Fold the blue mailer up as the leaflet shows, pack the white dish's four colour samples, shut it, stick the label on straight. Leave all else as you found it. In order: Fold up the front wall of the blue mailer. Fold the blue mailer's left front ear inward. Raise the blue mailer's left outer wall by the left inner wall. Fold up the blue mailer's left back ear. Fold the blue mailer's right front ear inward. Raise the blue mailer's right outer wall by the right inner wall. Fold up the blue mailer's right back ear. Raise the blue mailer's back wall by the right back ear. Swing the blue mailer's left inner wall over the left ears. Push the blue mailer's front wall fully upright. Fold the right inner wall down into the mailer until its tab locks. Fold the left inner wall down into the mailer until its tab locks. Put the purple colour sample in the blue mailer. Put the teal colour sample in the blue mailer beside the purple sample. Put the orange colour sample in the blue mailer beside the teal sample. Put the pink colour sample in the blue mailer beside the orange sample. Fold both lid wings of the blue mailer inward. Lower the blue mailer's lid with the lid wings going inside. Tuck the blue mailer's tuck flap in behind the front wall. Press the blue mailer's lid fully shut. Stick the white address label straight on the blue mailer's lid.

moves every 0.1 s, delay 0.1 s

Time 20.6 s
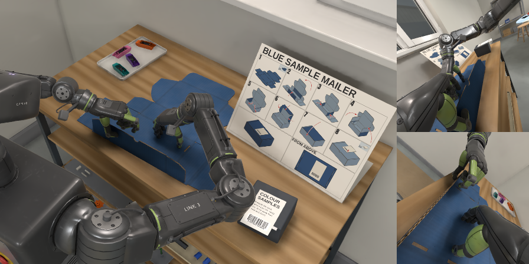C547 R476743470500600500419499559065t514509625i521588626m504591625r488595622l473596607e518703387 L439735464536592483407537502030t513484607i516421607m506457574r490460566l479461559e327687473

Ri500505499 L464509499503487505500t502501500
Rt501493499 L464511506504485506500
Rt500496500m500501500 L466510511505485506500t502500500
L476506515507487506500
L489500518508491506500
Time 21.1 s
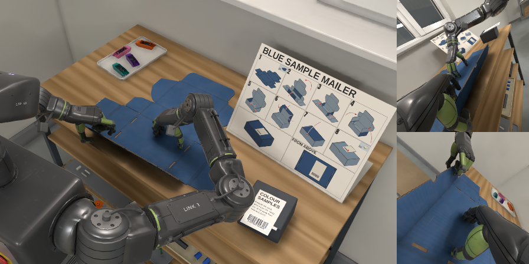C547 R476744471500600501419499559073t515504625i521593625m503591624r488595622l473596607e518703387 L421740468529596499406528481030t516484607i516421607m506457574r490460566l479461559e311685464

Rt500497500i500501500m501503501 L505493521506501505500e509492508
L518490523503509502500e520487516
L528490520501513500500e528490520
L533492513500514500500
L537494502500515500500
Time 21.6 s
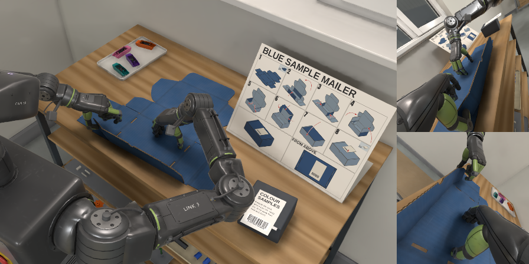C547 R476744471500600501419499559073t515504625i521593625m504591624r488595622l473596607e518703387 L429737478526597501404526493031t516485607i516421607m506457574r490460566l479461559e319682470

L538495490501515500500
L534498478501515500500
L528500471500515500500
L517504464500516500500
L509505463500515500500e514504504
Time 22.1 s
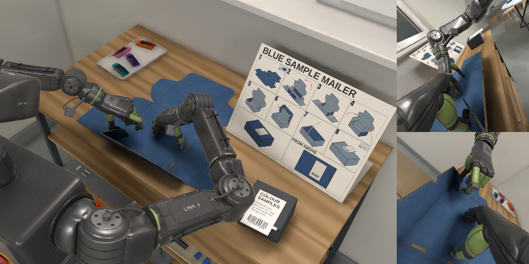C547 R476744471500600501419499559073t515504625i521593625m504591624r488595622l473596607e518703387 L446736469525597494406526521031t516485607i516421607m506457574r490460566l479461559e337683478

L503503475500509500500
L501500493
L497496517
L492491534
L484486534
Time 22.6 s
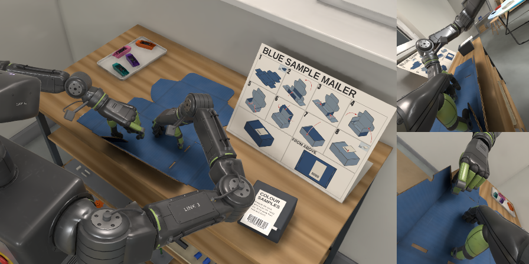C547 R476744470500600501419499559073t515504625i521593625m504591624r488595622l473596607e518703387 L446736466524597492409526531030t516484607i516421607m506457574r490460566l479461559e341685479

L477481525500501501500
L472475519501502503500
L469471517502503504500
L468477523502504504500e483487494
L467487531501504504500
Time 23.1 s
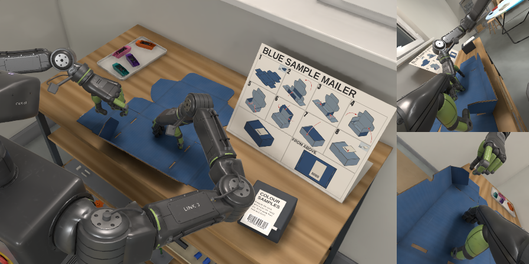C547 R476744470500600501419499559073t515504625i521593625m504591624r488595622l473596607e518703387 L430724481520598493409521536030t516484607i516421607m506457574r490460566l479461559e329681475

L468497536501504504500
L469503537501504504500
L470508537502504505500
L471515534502504505500e504501502
L479528524502504504500e505505502
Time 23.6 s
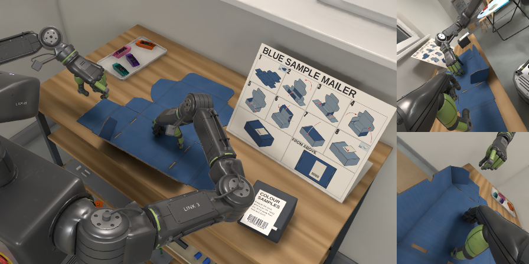C547 R476744471500600501419499559074t515503625i521593625m504591624r488595622l473596607e518703387 L413727501512599494411514543030t516484607i516421607m506457574r490460566l479461559e328682474

L487540514502503504500e506511502
L495547505502503505500e508515502
L500544500502503504500e509515502
L502532498e508511502
L501519499
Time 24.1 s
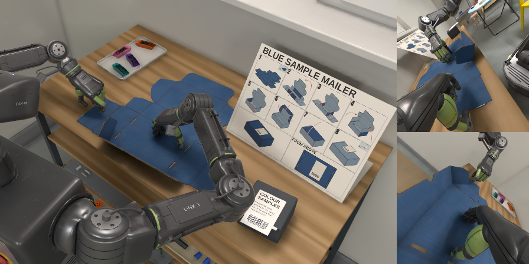C547 R476744471500600501419499559074t515503625i521593625m504591624r488595622l473596607e518703387 L409747504506600496412507548030t516484607i516421607m506457574r490460566l479461559e331687475

L500507499501500500500
hold
hold
hold
L503501497
L506501495
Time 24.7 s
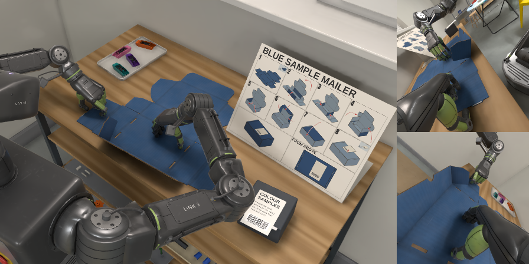C547 R476744470500600501419499559074t515503625i521593625m504591624r488595622l473596607e518703387 L410750504506600497412507548030t516484607i516421607m506457574r490460566l479461559e332689475

L508501493t500501500
L508501493
hold
hold
hold
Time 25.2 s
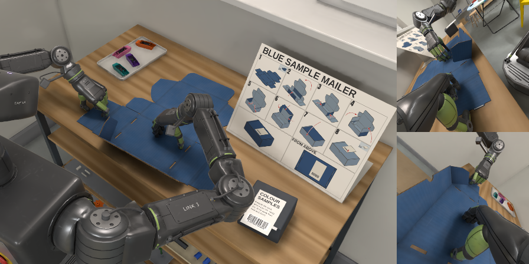C547 R476744470500600501419499559075t515502625i521593625m504590624r488595622l473596607e518703387 L411750503506600497412506547033t515487608i516421607m506457574r490460566l479461559e332689475

Lt501498499
L504501496499501500500t501497499
L503498495499504499500
L503493495499507499500t501496499
L503490495
L504487496t499496499
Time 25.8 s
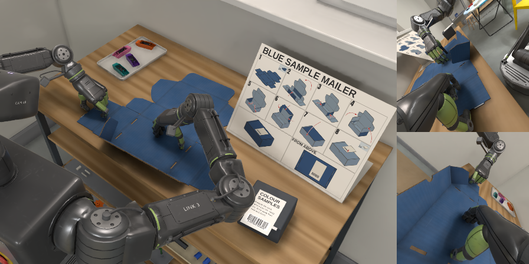C547 R476744470499600501419499559076t514500624i521593625m504590624r488595622l473596607e518703387 L411749503506600496415507553032t517486608i516421607m506457574r490460566l479461559e333689476

L506485495
L507483495
L509482493t498496498
L512480492
L514481490t498495497
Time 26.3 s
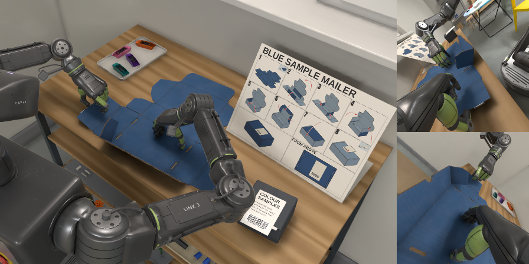C547 R476744470499600501419499559076t514500624i521593625m504589624r488595622l473596607e518703387 L413740501506600496415507553032t517486608i516421607m506457574r490460566l479461559e333686476

L516482488
L518485487e508493504
L518489487t498496498e507493503
L513495491t498498499
hold
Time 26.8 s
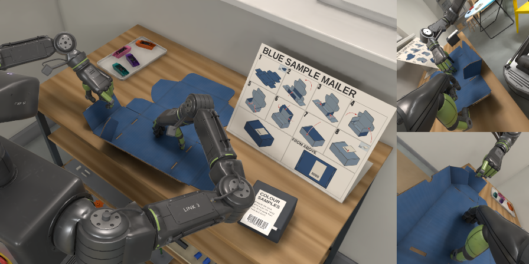C547 R476744470499600501419499559076t514500624i520593625m504589624r488595622l473596607e518703387 L420733496506600496415507553027t516481606i516421607m506457574r490460566l479461559e335683477

Lt499501500
Lt499502500
hold
Lt499502500
Lt499502500
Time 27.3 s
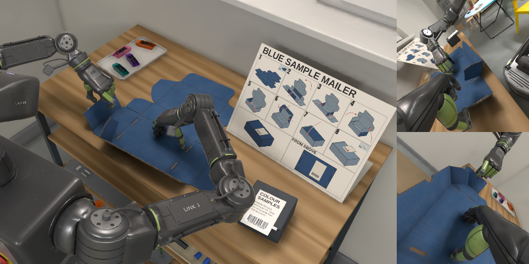C547 R476744470499600501419499559076t514500624i520593625m504589624r488595622l473596607e518703387 L420733496506600496416507553029t516483606i516421607m506457574r490460566l479461559e336682477

hold
Lt499502500
hold
L497501508498500498500t499501500
L488500524496500494500
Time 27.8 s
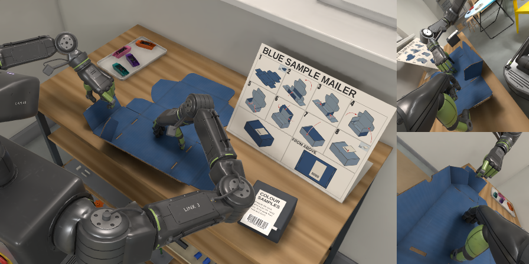C547 R476744470499600501419499559076t514500624i520593625m504589624r488595622l473596607e518703387 L420733497507600495416508553031t515485607i516421607m506457574r490460566l479461559e336683477

L483507530495500492500
L483521523495500492500t501500500
L493527509496500495500
L507522496
L516505489500500499500
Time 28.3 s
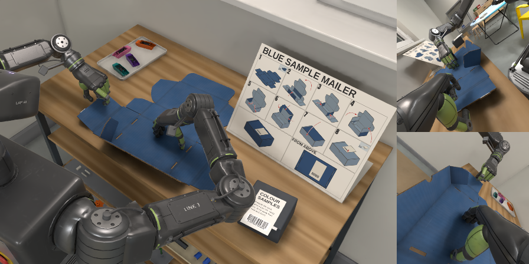C547 R476744470499600501419499559076t514500624i521593625m505589624r488595622l473596607e518703387 L415742507517598488417521552031t516485607i516421607m506457574r490460566l479461559e337690477

L516488489e502493502
L514477490500500499500
L515474489499500498500t500499500
L519473487497500496500
L524471483495500492500
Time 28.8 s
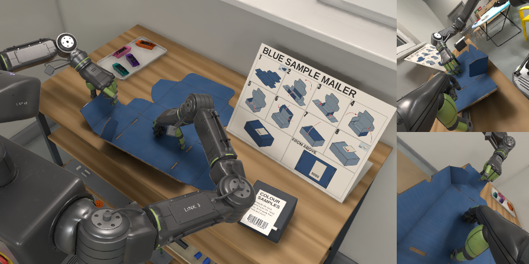C547 R476744470499600501419499559076t514500624i521593625m504589624r488595622l473596607e518703387 L423734501520597487418524552031t516485607i516421607m506457574r490460566l479461559e338688478

L529471480495500490500
L532474478495500491500e510500503
L534479476496500493500e513498504
L536485475497500496500e516498504
L537493474499500499500e521498505
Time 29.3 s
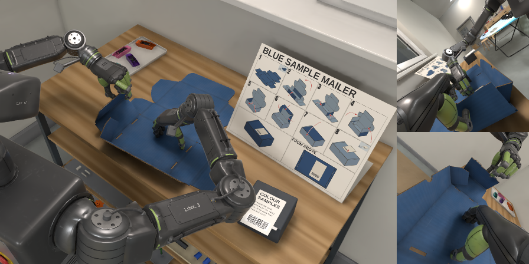C547 R476744470499600501419499559076t514500624i521593625m504589624r488595622l473596607e518703387 L442720488534592478422540549030t515484607i516421607m506457574r490460566l479461559e344687479

L539499474501500502500e526497505
L530503479502500502500t501500499e520499503
L515502490e509499501
L494498503
L476494515
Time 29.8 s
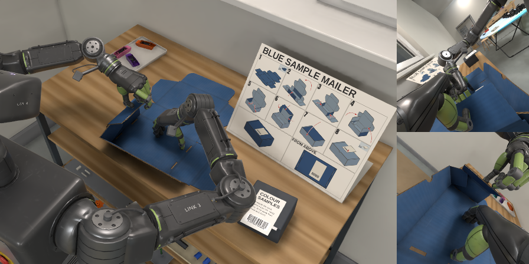C547 R476744470499600501419499559076t514500624i521593625m504589624r488595622l473596607e518703387 L454721480532593480422538549030t516484607i516421607m506457574r490460566l479461559e352686480

L464494523t500501500
L461496526
L461500526e481500496
L462504525e481498495
L466506525500500502500
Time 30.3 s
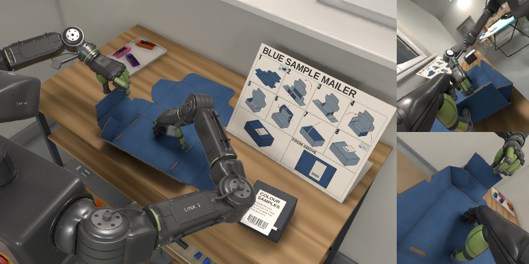C547 R476744470499600501419499559076t514500624i521593625m504589624r488595622l473596607e518703387 L435719493532593480422538549030t516484607i516421607m506457574r490460566l479461559e342686479

L471506528502500504500
L482503532505500508500
L497498535508500513500
L514494533509500515500
L527493527510500516500
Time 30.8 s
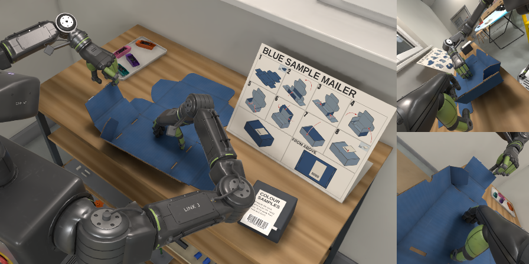C547 R476744470499600501419499559076t514500624i521593625m504589624r488595622l473596607e518703387 L425721510519597487418523552030t516484607i516421607m506457574r490460566l479461559e344683479

L533503515508500512500e550485504
L535518501505500506500
L528533494
L518543493
L509545495
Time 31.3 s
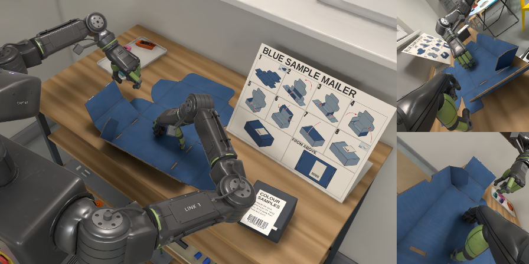C547 R476744470499600501419499559076t514500624i521593625m504589624r488595622l473596607e518703387 L440731514506600496416507553030t516484607i516421607m506457574r490460566l479461559e366681481

L505545496
L503536497e507515498
L501524498e505509499
L500511499
L500504500
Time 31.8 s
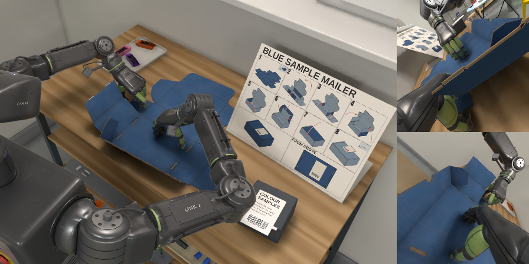C547 R476744470499600501419499559076t514500624i521593625m504589624r488595622l473596607e518704387 L442750513506600496416507553030t516484607i516421607m506457574r490460566l479461559e370691480

hold
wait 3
L499499499t499501500
hold
L499499499
hold
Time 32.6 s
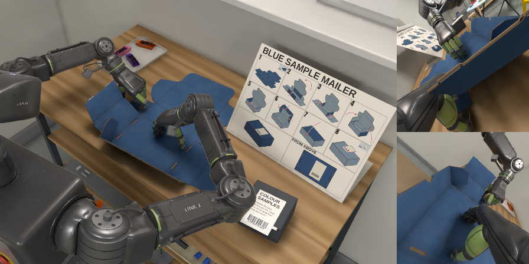C547 R476744470499600501419499559076t514500624i521593625m504589624r488595622l473596607e518704387 L442750513506600496415507553031t516485607i516421607m506457574r490460566l479461559e370691480

hold
hold
L500501499
L500502499
Lt501500500
hold
L500502499
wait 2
L502502497
L505502495
L507501494
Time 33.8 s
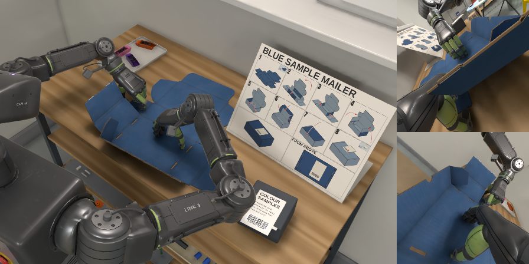C547 R476744470499600501419499559076t514500624i521593625m504589624r488595622l473596607e518704387 L442750513506600496415507553031t516485607i516421607m506457574r490460566l479461559e370691480

L507501494
Lt500499500
L505502495
Lt500497499
Lt500496499
L504501495
L504497496t500496499
L504492496t500495498
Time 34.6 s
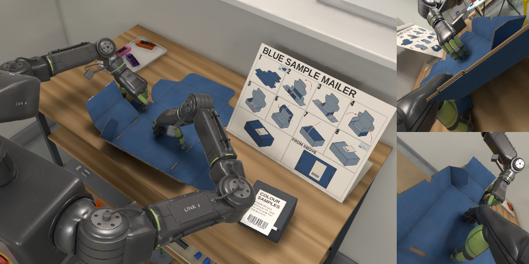C547 R476744470499600501419499559076t514499624i521593625m504589624r488595622l473596607e518704387 L443750512505600497415506553033t516486608i516421607m506457574r490460566l479461559e370691480

L505485495t500495498
L507479493
L513473489
L520471485499500498500
L527475481499500497500t501495497
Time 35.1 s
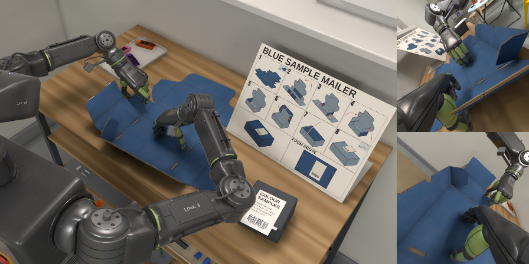C547 R476744470499600501419499559077t515499624i521593625m504588624r488595622l473596607e518704386 L446740511506600496415507552031t515485608i516421607m506457574r490460566l479461559e369687480

L533482479499499495500e510492500
L537493478500498494500
L536504480501497493500t500501500
L532513484502497492500
L527520487502497491500t499504501
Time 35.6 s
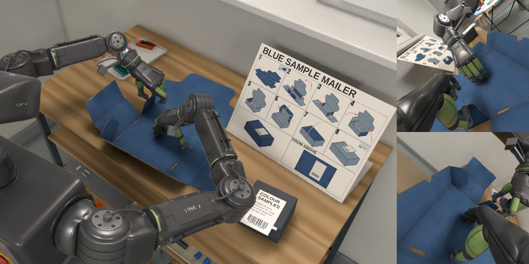C547 R477744470499600501419499559077t514500624i521593625m504589624r488595622l473596607e518704387 L463734501516599498414515549026t517480605i516421607m506457574r490460566l479461559e373685480

L521526489502498492500t499503501
L514529491502499493500t499503501
L507519495
R499507498 L501504500t500502500
L494484507t500502500e495489502
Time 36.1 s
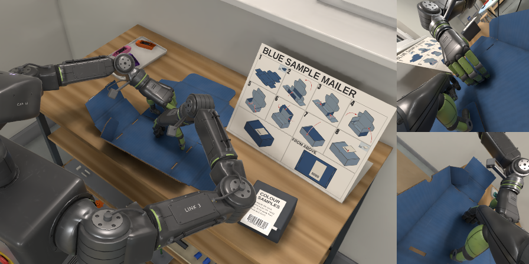C547 R477744470499600501419499559077t515499624i521593625m505589624r488595622l473596607e518704387 L472746497526597501415522548030t516484607i516421607m506457574r490460566l479461559e375695478

L486471512
L478468516t500501500
R499506498 L474472516t500499500
R499502498 L473474511499500503500t500499500
R499496498 L476473503499500506500
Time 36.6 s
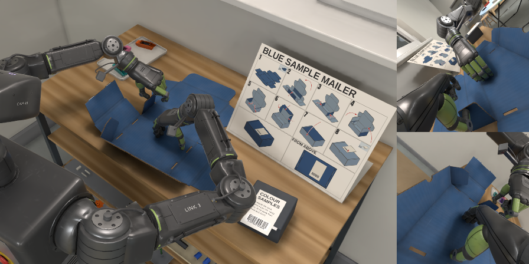C547 R477744470499600501419499559077t515500624i521593625m504589624r488595622l473596607e518703387 L461731504525597501415522547031t515485607i516421607m506457574r490460566l479461559e367687481

R502481494499503501500 L480472489499500509500e488476503
R505465490501506502500t500499500i500501500m500504500 L485472475499501511500e490473502
R509457483502509503500m500501500 L491481464499501513500e496477500
R511458475502511504500 L496492462498501512500e500484499
R514460470503512505500 L499498474499500508500
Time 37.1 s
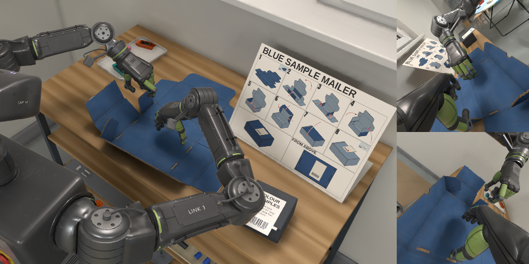C547 R479728463495600503427495568080t515499625i521594625m504595625r488595622l473596607e525698379 L453721492506600498413506548030t515484607i516421607m506457574r490460566l479461559e362675481

R514465467503511505500
R513467464502511505500
R511473464502511504500e513487457 L499500500
R507484477501507503500
R502493491
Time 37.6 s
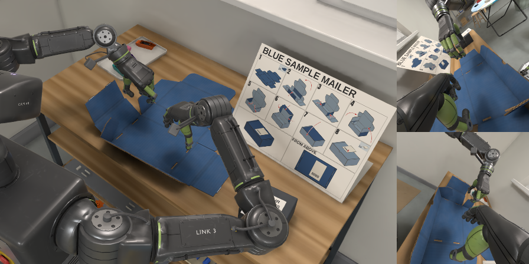C547 R485713447489599509441486580080t515499625i521594625m504594625r488595622l473596607e531693360 L453721489503600498412503548030t515484607i516421607m506457574r490460566l479461559e362673481

hold
hold
hold
hold
L499498498
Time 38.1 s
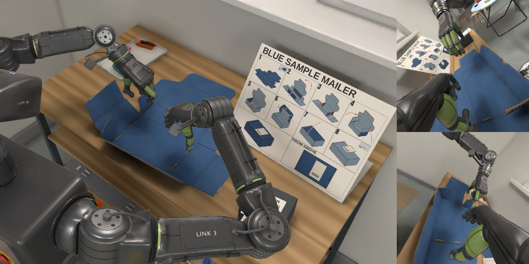C547 R485713447488599509442486580080t515499625i521594625m504594625r488595622l473596607e532692358 L453721490503600498412503548030t515484607i516421607m506457574r490460566l479461559e362673481

L499498498
L499498499
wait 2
Lt501501501i500499502m500500501
Lt502504508i500494511m499499512
Lt502513515i502484517m499491532
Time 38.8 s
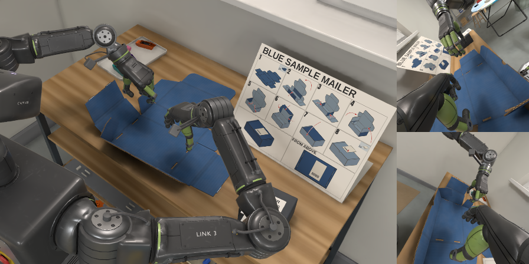C547 R485713447488599509442486580080t515499625i521594625m504594625r488595622l473596607e532692358 L453720489503600498412503548033t516486610i516419612m506457578r490460566l479461559e362673481

Lt499522514i504478513m499462546
Lt498521507i507483505m501441536
Lt499513501i504494501m501455517
Lt499506500i504497500m501472502
Lt499503499
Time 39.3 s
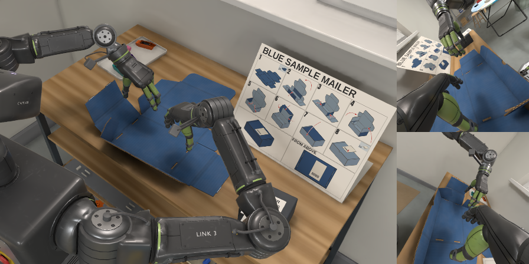C547 R485713447488599509442486580080t515499625i521594625m504594625r488595622l473596607e532692358 L453720489503600498412503548096t516510623i522396625m506402626r490460566l479461559e362673481

Lt499501500
Rm500499500
Rt500497500i499504500m500486497r500492500l500498501 Lm500499500
Rt500493500i497508500m500461482r500467491l502480504
Rt500491499i495509499m501455463r502449468l505454493
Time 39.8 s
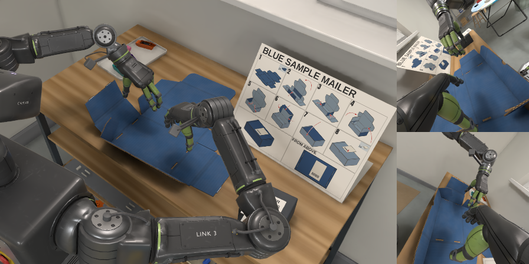C547 R485713447488599509442486580079t515497625i520597625m504585623r488589622l473594607e532692358 L453720489503600498412503548096t515512623i524396625m506394625r490460566l479461559e362673481

Rt501492498i496506498m502469458r502458451l507446466
Rm502487472r502482459l503468453
Rr501497477l501491465
Rt500499500m500499494l500502484
Rr500499497l501500496
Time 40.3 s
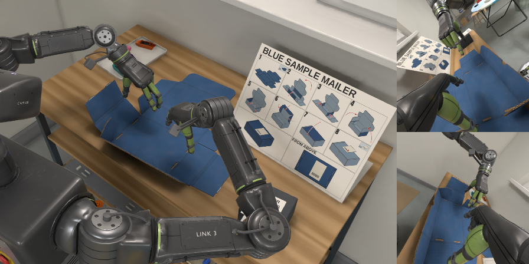C547 R485713447488599509442486580070t515488623i515601625m506543577r490541568l478539563e532692358 L453720489503600498412503548096t515512623i524396625m506394625r490460566l479461559e362673481

Rm500500497r500500498l501500498
Rt500505501i500499500r500500499l500500498
R497500493501503500500t500512501i500489500 L504503494
R493501485502506501500t500514501 L510509488
R492501479503508502500t500512497i500493498 L512516485500501501500
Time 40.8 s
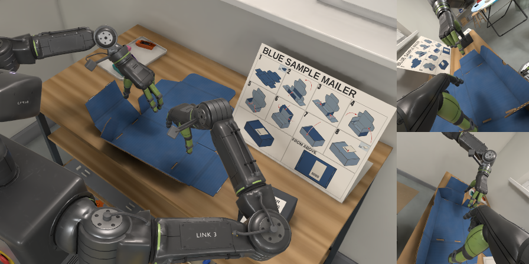C547 R485713445488599510444485582057t515496624i515593627m506543575r490540566l478539560e532692357 L454722488503600498412503548096t515512623i524396625m506394625r490460566l479461559e363673481

R492502478503509502500t500511491i500491487 L510521488
R492504479503509502500t500513483i500489482 L507524492501500501500
R491505479502509502500t501513494i500492498m500500499r500500499 L504526495501500501500
R491506480502508501500t499500498i499502499m500501500r500499500 L502526496
R491509481502508501500t499501498i500499498m500501500r500500501 L501527498
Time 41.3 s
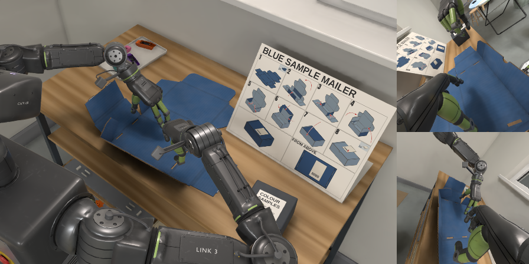C547 R481716434487598516459480589030t516517613i515580616m506543574r490540566l478539560e533692342 L459734483501600499413501549096t515512623i524396625m506394625r490460566l479461559e367679481

R492512482502509502500t500510495i502487492m500500498r500500499l501501498 L500523499501500500500
R494515484503509502500t502523492i504477490m500500497r500500497l501500497 L499518499
R496518489503508502500t500498498i500503498m500499501r500501500l500500501 L499513499e503503500
R499520495502508502500t500490498i499512499m500500502r500500501l500500502 L499510500e503502500
R500522498502507501500r500500502 L499508500
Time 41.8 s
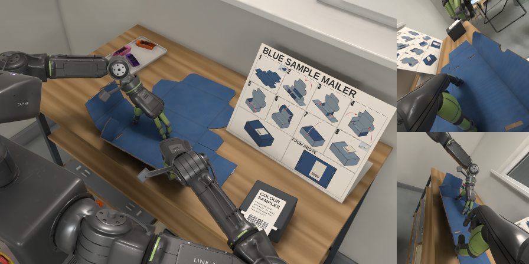C547 R478724427487596523474474593017t516525608i517570608m506543573r490540565l479539559e531691330 L459745483500600500413500549096t515512623i524396625m506394625r490460566l479461559e369684481

R499523499501505500500 L499509500
R499524501 L498509500
R501524504
R505520510e500507505 Lm499499501
R507515515
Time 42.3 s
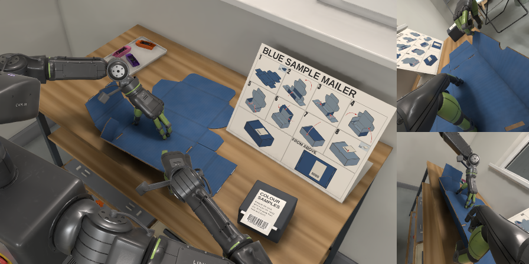C547 R478737428488596525480473594030t516516607i516579607m506544574r490540566l479539560e530696328 L460746483503600499413503549096t515512623i524396625m507394624r490460566l479461559e368686481

R506509513 Lt501500500
hold
hold
Lm498498502
hold
hold
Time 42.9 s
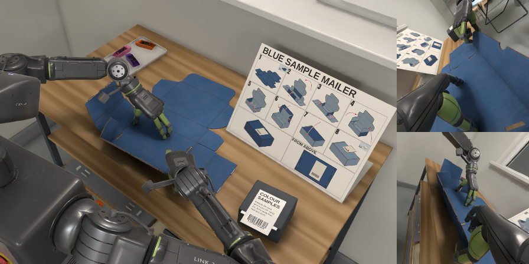C547 R480740432488596525480473594030t516516607i516579607m506544574r490540566l479539560e530698331 L460746483503600499413503549096t515512623i524396625m507394625r490460566l479461559e368686480

R500500501
R501500502 Lm498498501
hold
R500499501 Lm497497501
hold
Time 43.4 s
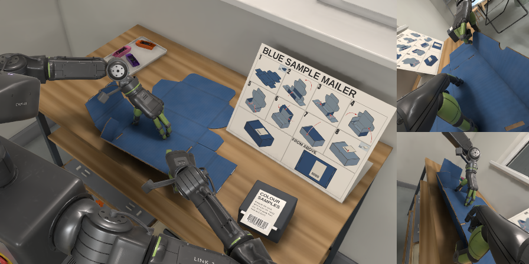C547 R481740432488596525480473594030t516516607i516579607m506544574r490540566l479539560e530699332 L459746483504600499413504549096t515512623i524396625m506394626r490460566l479461559e368686481

Lm497497500
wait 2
R504495507500499498500
R509490516500498494500 L499508500
R511489525500495494500 Lm498497500
R510490530500491497500
R504492533500487499500
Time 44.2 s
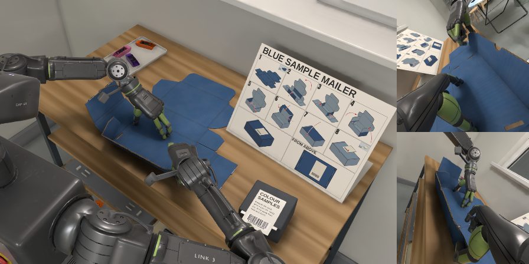C547 R484737438493597525475474593031t516516607i516579607m506544574r490540566l479539560e531699337 L459746483503600499413503549096t515512623i524396625m506394625r490460566l479461559e368686480

R495494533501486500500 Lt501500499m498497501
R485496530500486500500 Lm499497501
R477497526500486500500 Lt501501499
R470499519500486500500 Lt502501500
R465501511500486500500 Lt502500500m499498501
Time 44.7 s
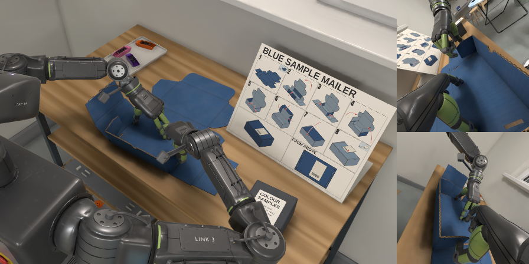C547 R478734455487597522450474583031t516515607i516579607m506544574r490540566l479539560e529702360 L460746483503600499413503549096t515512622i524396625m506393625r490460566l479461559e368686480

R464502501501486500500 Lt502498500
R464504492501486500500 Lt502497500
R474503490500490500500 Lt502496501
Lt501496501m499499501
R512497502
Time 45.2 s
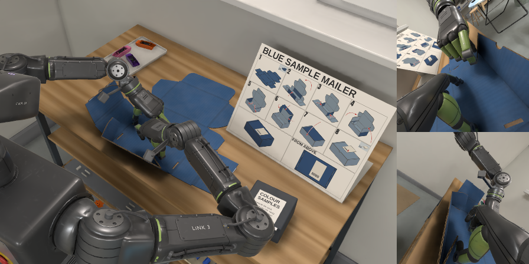C547 R461736455483597519433474570030t516516607i516579607m506544574r490540566l479539560e526705367 L459746483503600499413503549096t517511622i524396625m506392625r490460566l479461559e368686480

R531494508 Lt500496501m499500501
R539488504500500500500t500499500
R536483494499499500500 Lm499501501
R532476485498498498500e510482482
R529471480498497497500 Lt499497501
